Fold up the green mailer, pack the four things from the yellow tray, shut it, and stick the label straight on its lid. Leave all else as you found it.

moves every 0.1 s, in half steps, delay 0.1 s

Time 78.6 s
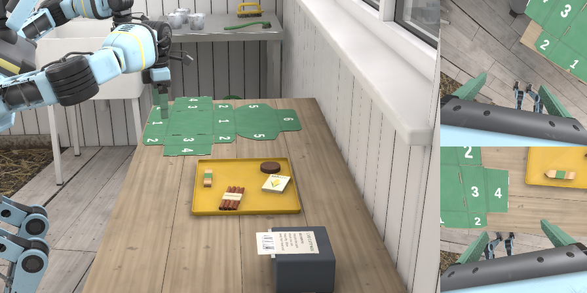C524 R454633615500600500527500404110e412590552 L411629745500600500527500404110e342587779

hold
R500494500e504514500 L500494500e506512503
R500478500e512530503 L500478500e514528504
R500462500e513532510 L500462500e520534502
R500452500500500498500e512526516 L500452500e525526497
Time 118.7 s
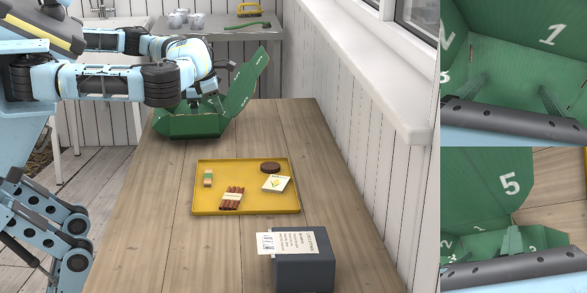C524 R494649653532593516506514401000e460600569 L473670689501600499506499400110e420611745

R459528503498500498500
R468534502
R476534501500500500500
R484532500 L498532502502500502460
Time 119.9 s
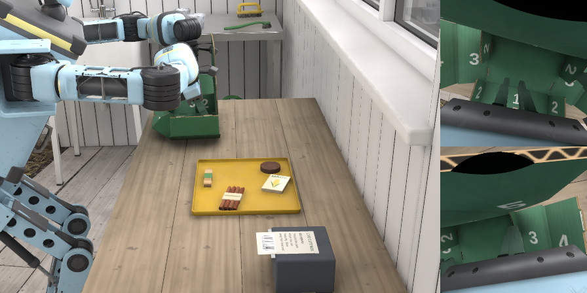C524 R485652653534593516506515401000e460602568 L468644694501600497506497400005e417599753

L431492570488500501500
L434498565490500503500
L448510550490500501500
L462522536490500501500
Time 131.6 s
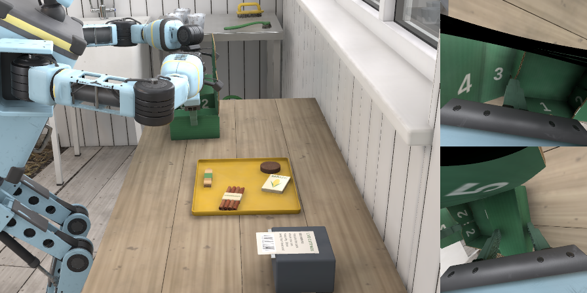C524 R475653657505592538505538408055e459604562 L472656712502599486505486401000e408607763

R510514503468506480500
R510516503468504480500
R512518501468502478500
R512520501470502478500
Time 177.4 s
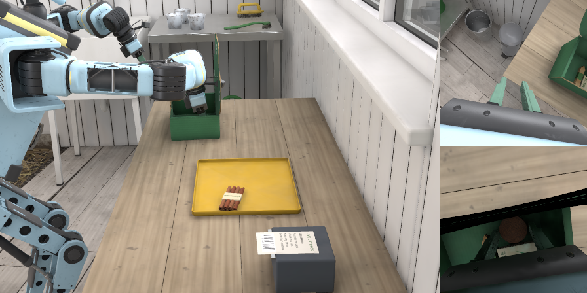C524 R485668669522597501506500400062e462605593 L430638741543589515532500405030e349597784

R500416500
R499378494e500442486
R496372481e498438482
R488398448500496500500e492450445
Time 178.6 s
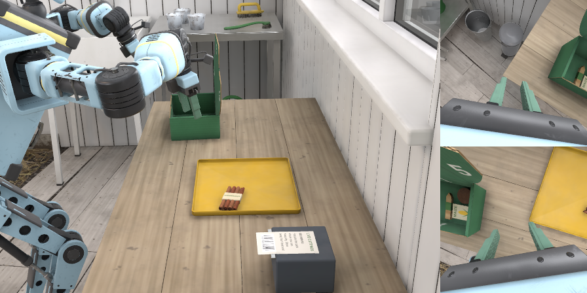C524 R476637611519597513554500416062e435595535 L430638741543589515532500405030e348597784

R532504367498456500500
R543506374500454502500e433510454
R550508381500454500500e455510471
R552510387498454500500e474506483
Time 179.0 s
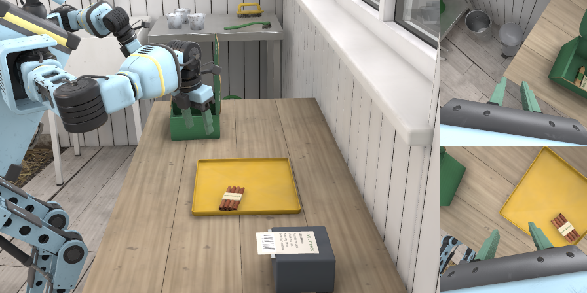C524 R484639584513597518579501438062e420597524 L430638741543589515532500405030e349597784

R551508393498454500500e489502491
R548508399498454500500e502500498
R545508405500456500500e511500505
R543508412500464500500
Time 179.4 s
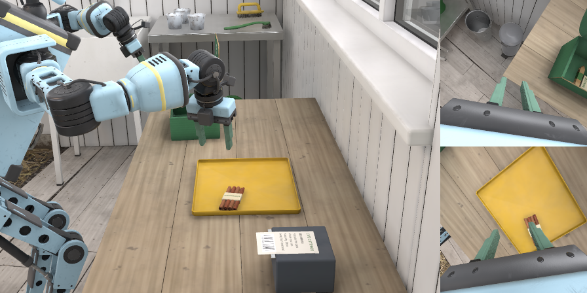C524 R494640561507597522594501467062e419598524 L430638741543589515532500405030e349597784

R540508420498480498500
R531506441
R515502472
hold
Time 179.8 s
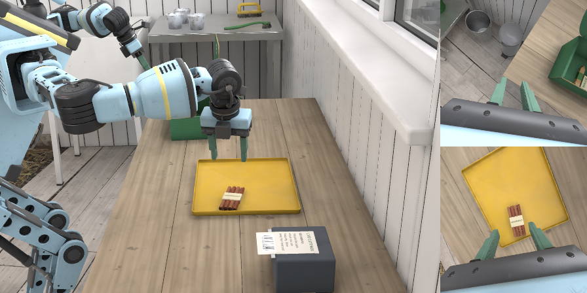C524 R500641549506597522597500476062e422597526 L430638741543589515532500405030e349597784

hold
hold
hold
R500530500
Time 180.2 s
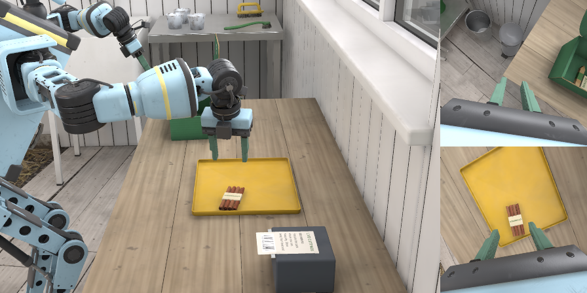C524 R501641549506597522597500476062e422597526 L430638741543589515532500405030e349597784

R502558498
R502570496
R502570498
R502568500
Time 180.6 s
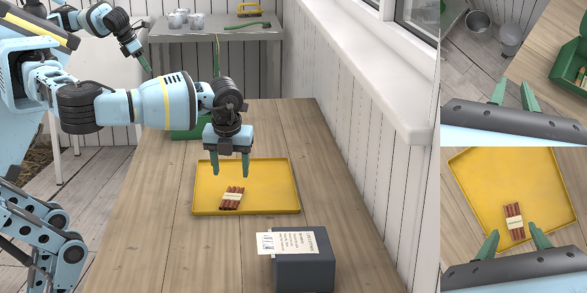C524 R501655548506598521597500476062e422598525 L430638741543589515532500405030e349597784

R500562500
R500550500
R500536500
R500522500
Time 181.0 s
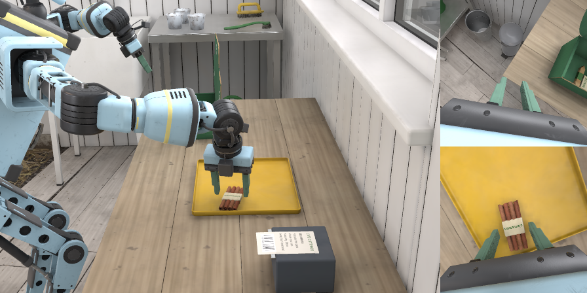C524 R501666548506598521597500476062e423599526 L430638741543589515532500405030e349597784

R500512500
hold
hold
R500500500500500500485
hold
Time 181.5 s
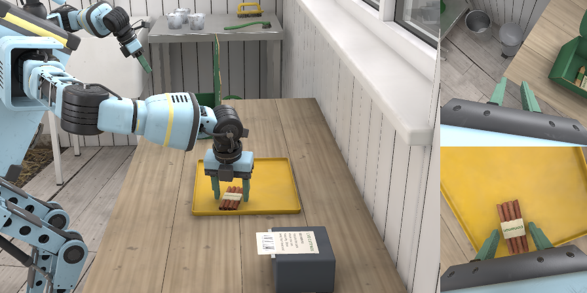C524 R501668548506598521597500476062e423599526 L430638741543589515532500405030e349597784

hold
hold
hold
hold
R500500500500500500497
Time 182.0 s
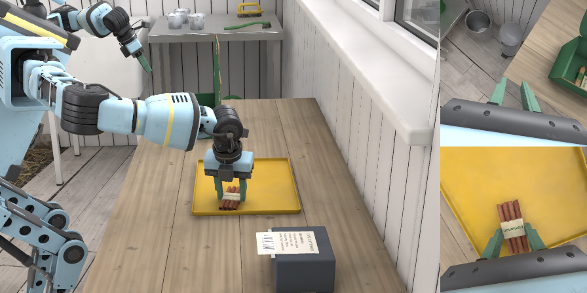C524 R501668548506598521597500476046e423599526 L430638741543589515532500405030e349597784

hold
R500500500500500500497
hold
R500472500
R500420500500500500497
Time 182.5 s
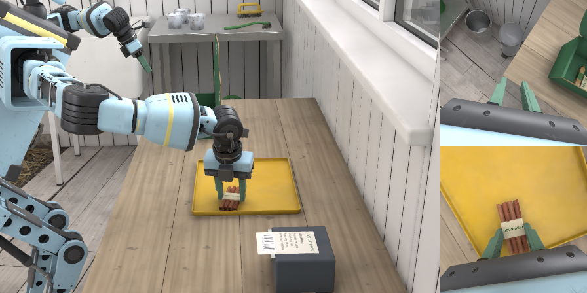C524 R501666548506598521597500476044e423599526 L430638741543589515532500405030e349597784

R497384508
R489376521
R476400548500506502500
R460438584500516502500
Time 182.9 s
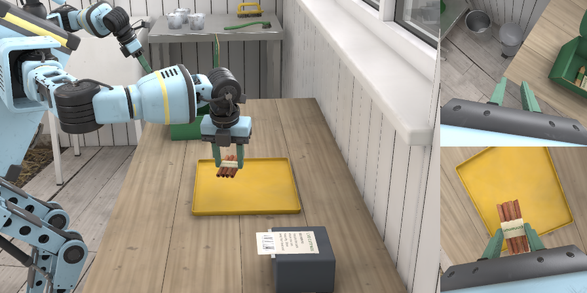C524 R499642553506598521597500474044e421597525 L430638741543589515532500405030e349597784

R449470611500526500500e487506492 Le500500498
R441488622500532500500
R441494628502534500500
R441498628502536500500
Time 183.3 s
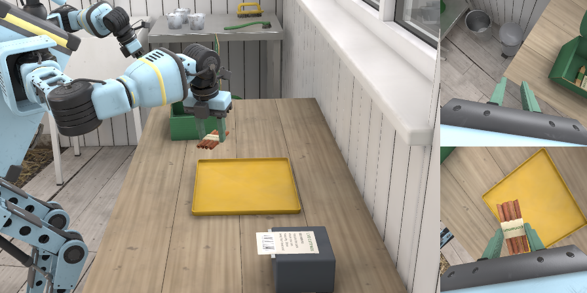C524 R487637578511598519589499453044e420597524 L430638741543589515532500405030e349597784

R442500630502536500500
R446500631502536502500
R456500634502536502500e572488553 Le502500500
R462500634500536502500e584480570
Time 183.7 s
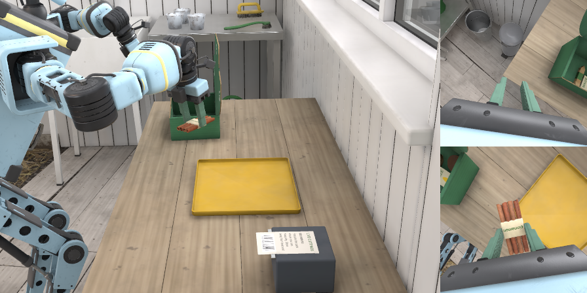C524 R476637606515598516573500432044e431596532 L430638741543589515532500405030e349597784

R472498634500536500500
R478504634502536500500
R486504635502536500500
R493504632502536500500
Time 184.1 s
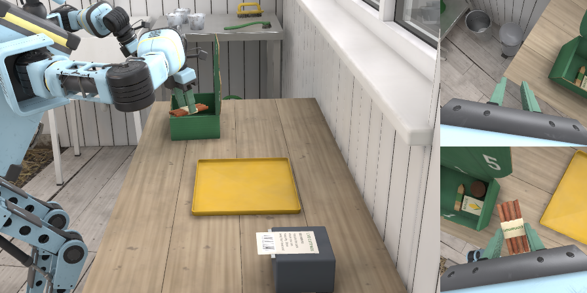C524 R472637636519598511552499415044e450593554 L430638741543589515532500405030e349597784

R497504629500536500500e559484632
R499504627500536500500e545480634
R499502627502536500500
R500504623502536500500
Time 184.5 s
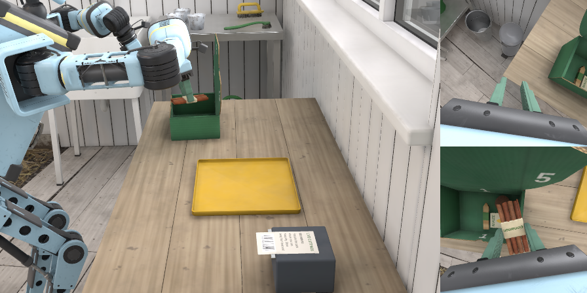C524 R472638663521598506528499404044e461590584 L430638741543589515532500405030e349597784

R500504617500534498500
R501504613500528498500
R500514605502520500500
R501534591e486510589
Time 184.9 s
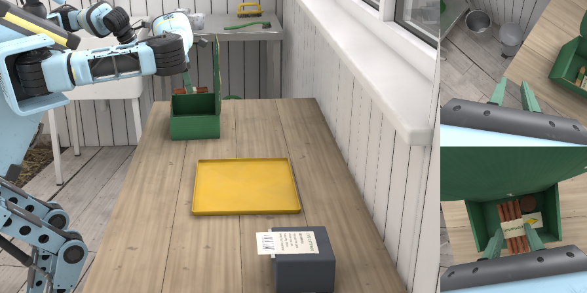C524 R472640688522598501507499400044e461591611 L430638741543589515532500405030e349597784

R502558565
R502576530
R501588506
R502584498
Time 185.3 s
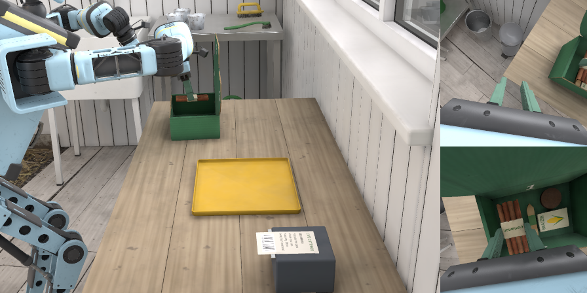C524 R472655696522598501506500400044e459598619 L430638741543589515532500405030e348597784

R500570498
R500550500e500520502
R500532500
R500522500
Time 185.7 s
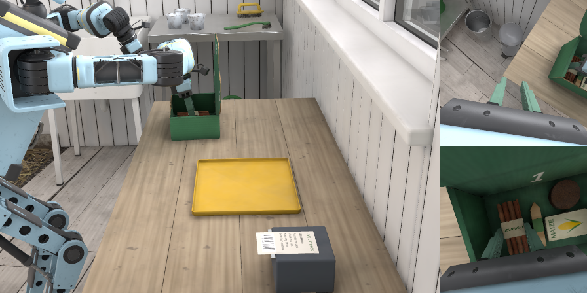C524 R472666696522598501506500400044e459603620 L430638741543589515532500405030e349597784

R500514498
R500508500
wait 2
R500500500
hold
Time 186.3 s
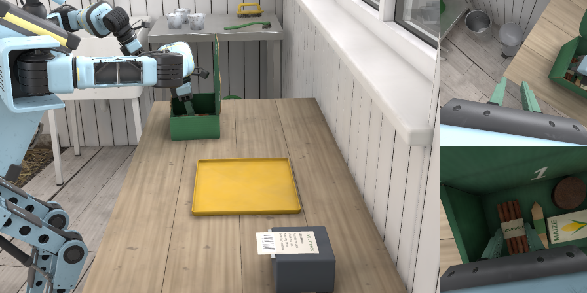C524 R472668696522598501506500400044e459604620 L430638741543589515532500405030e349597784

hold
hold
R500500500500500500508
hold
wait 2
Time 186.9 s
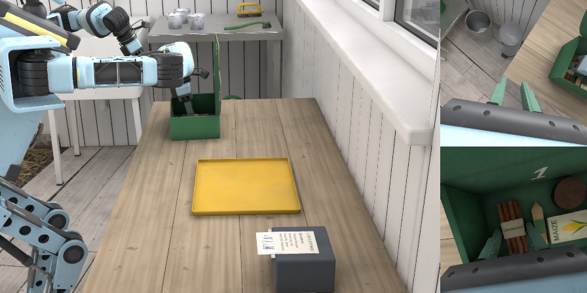C524 R472668696522597501506500400052e459604620 L430638741543589515532500405030e349597784

R500484500
R500442500
R502406500
R500392500e500440496
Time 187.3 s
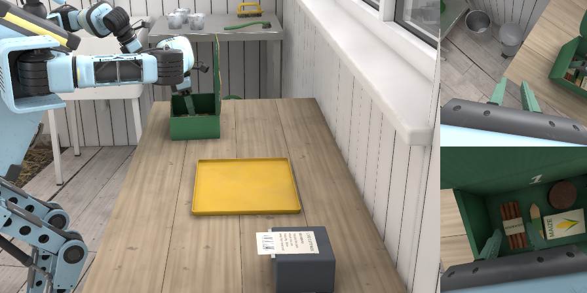C524 R472657696522597502506500400052e459599619 L430638741543589515532500405030e349597784

R500398500
R500408500
R500434500
R500466500
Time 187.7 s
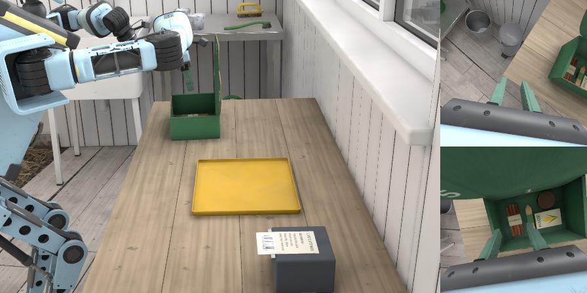C524 R472638696522597502506500400052e459589619 L430638741543589515532500405030e348597784

hold
hold
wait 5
B499500497
B497500486
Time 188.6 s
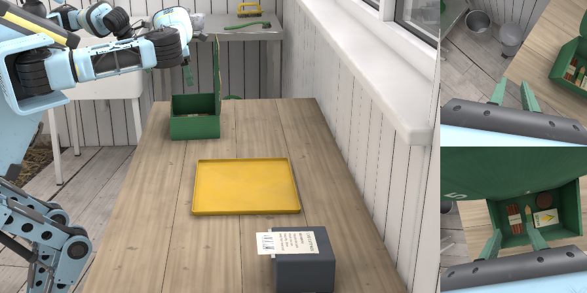C524 R472637696522598501506500400052e458589619 L430638741543589515532500405030e349597784

R500500500 B493500469
B489500452
B486500441
B485501437
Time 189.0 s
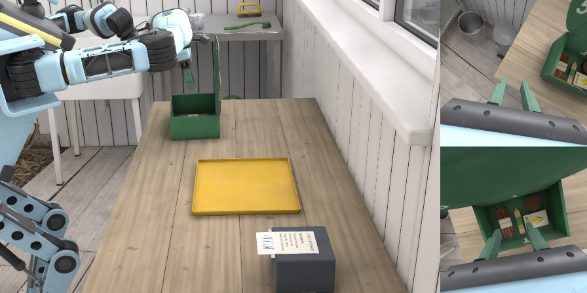C524 R474637679522598499496500400052e451589601 L437638729544589510522500402030e363597778

B485501439
B487500447
B491500462
B496500480
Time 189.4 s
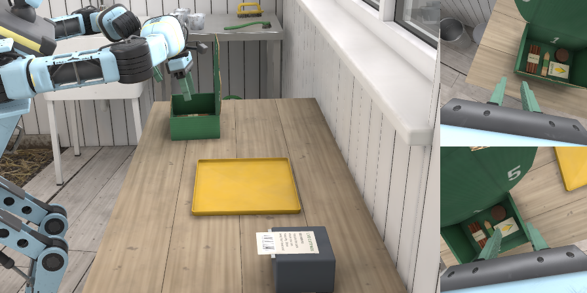C524 R472637652522597495479500402052e438589580 L445638707545589502505500400030e379597769

hold
hold
hold
hold
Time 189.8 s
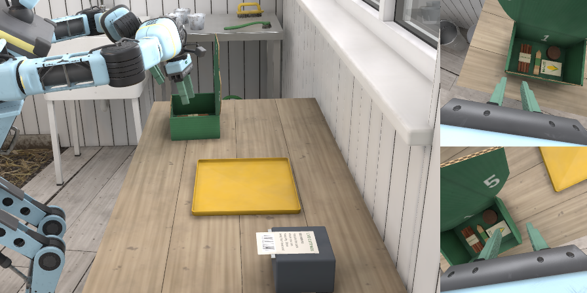C524 R472637649522598495477500403052e437589579 L446638704545589501503500400030e380597769

R500496498500496498508 L504494504500504500530
R505478489505476495500 L529470528498524498500
R509458475507454489500 L554440555496546496500
R512446467510442485500 L566424568495558495500
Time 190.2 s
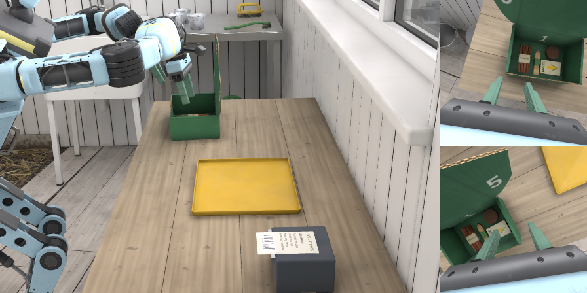C524 R473634647525597500489503401060e436588572 L450633708546589495491499400060e376595772

R512444469510440485500 L571422567495558493500
R515448472510444487500e486490434 L578432557495556493500
R519452474508446487500e487492442 L581442548497552494500
R525456479507450489500e489498456 L579458529497548494500
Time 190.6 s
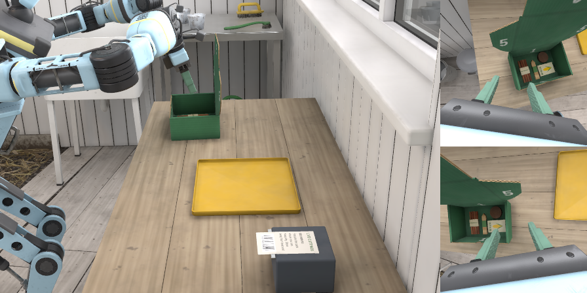C524 R476622641531593519532508406060e433586558 L466618721543586472451496413060e378592770

R526466487507456491500 L573478513498544496500
R529470491507458491500 L570490500498540496500
R537478496507454489500 L565496494498534496500
R544482505508448487500 L560502487498530496500
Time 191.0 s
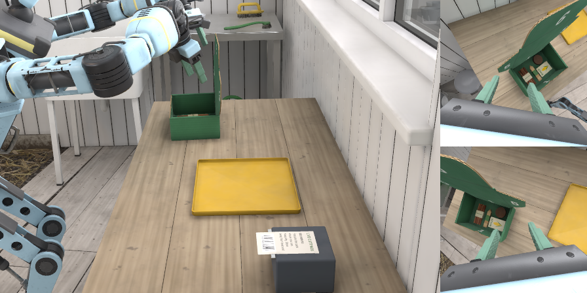C524 R482614638530589534562509422060e432587553 L482613724534584457426496433060e392590756

R547488512510444487500 L544506487498520496500
R544496517510442485500
R538502519508452487500e509512525 L504502502
R530504516505468491500
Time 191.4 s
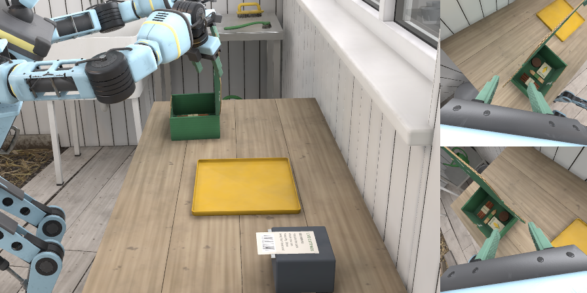C524 R492613641520584551590505457060e434591557 L489614721530583453418497442060e398589748

R521502511503482494500
hold
hold
R500500500
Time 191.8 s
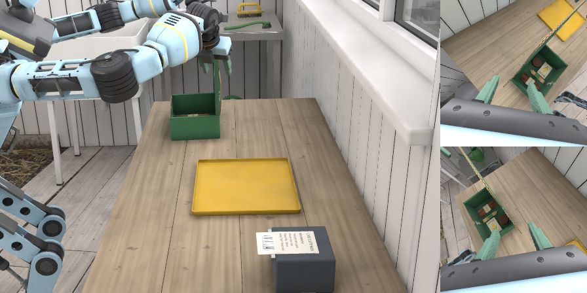C524 R495613642517583554594503465060e434592560 L489614721531583453419497442060e398589748

hold
R503512508500504500500 L505510493
R504528519500510500500 L510528481
R505542525500514500500 L513540475
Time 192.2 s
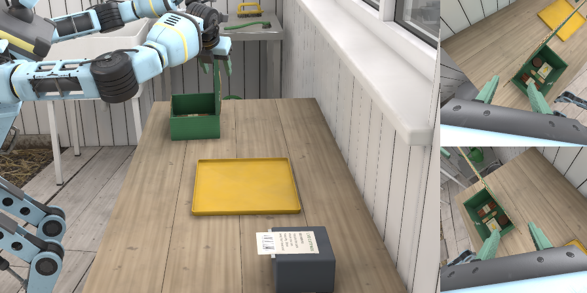C524 R495615643519583553593503463060e435593561 L489615720531583453419497442060e398591747

R509544527500512500500 L515544474
R509540525 L515540476
R508534521500502500500 L514534482
R507522513 L510524487
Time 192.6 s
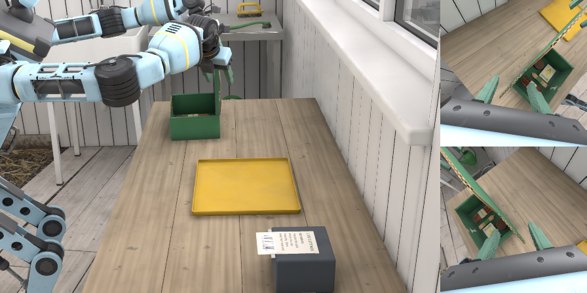C524 R497624648522583552590503457060e436597564 L492624715530583453419497442060e400595744

hold
R500502502
R498500500500500500474 L500498502500500498474
hold
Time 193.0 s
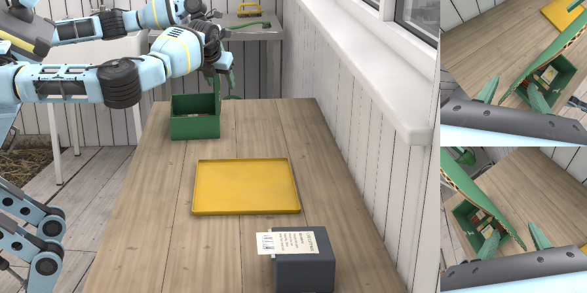C524 R498626650522583552590503456060e436597565 L493626714531583453419497442060e400596744

hold
hold
R500500500500500500496 L500500500500498500496
R498500500500510500500 L496500500502490500500e490496519
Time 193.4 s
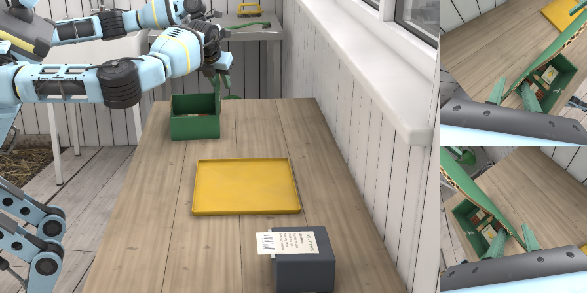C524 R498626650522583552590503456030e436597565 L493626714531583453419498442030e400596744

R492500497498524500496e496486483 L490502501502476500496
R486498496498534498500 L486500502500468500500
R486496498498538498497 L486500502500466500496
R486500498500538500500 L488500499500466500500
